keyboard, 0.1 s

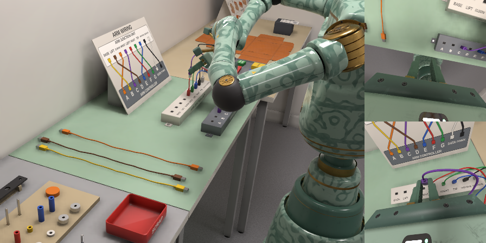R 85 575 1577, -66 71 26, 37 0 93, 15. L 160 551 1301, -1 100 1, 38 -1 92, 27. Base. Camera 729, 3 45 89, 100 -7 0

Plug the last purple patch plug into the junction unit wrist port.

R> a5 f15 s3 x15 L> r1 s1
